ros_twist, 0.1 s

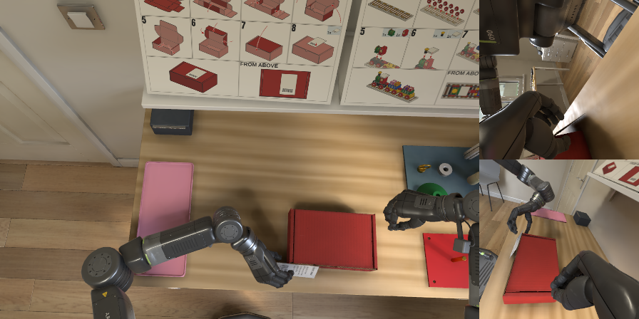R 564 -247 173, -26 9 -96, 25 97 2, 0, tips 14 39 124, 21 48 125, 4 49 125, -13 51 122, -28 53 110. L 412 3 59, 24 -62 -74, 92 39 -2, 28, tips 15 -25 125, 21 -68 125, 4 -69 125, -13 -69 122, -28 -71 109. Base. Camera 309 81 1163, 32 8 -94, 23 -97 -1

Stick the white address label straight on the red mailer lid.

right_twist: {linear: {x: 0.000, y: 0.000, z: 0.000}, angular: {x: 0.00, y: 0.00, z: 0.00}}
right_gripper: {position: 0.000}
right_thumb: {thumb_x: 0.000, thumb_y: 0.000, thumb_z: 0.000}
right_index: {index_x: 0.000, index_y: 0.000, index_z: 0.000}
right_middle: {middle_x: 0.000, middle_y: 0.000, middle_z: 0.000}
right_ring: {ring_x: 0.000, ring_y: 0.000, ring_z: 0.000}
right_little: {little_x: 0.000, little_y: 0.000, little_z: 0.000}
left_twist: {linear: {x: 0.000, y: -0.002, z: -0.006}, angular: {x: 0.00, y: 0.00, z: 0.00}}
left_gripper: {position: 0.028}
left_thumb: {thumb_x: 0.000, thumb_y: 0.000, thumb_z: 0.000}
left_index: {index_x: 0.000, index_y: 0.000, index_z: 0.000}
left_middle: {middle_x: 0.000, middle_y: 0.000, middle_z: 0.000}
left_ring: {ring_x: 0.000, ring_y: 0.000, ring_z: 0.000}
left_little: {little_x: 0.000, little_y: 0.000, little_z: 0.000}
cmd_vel: {linear: {x: 0.000, y: 0.000}, angular: {z: 0.00}}
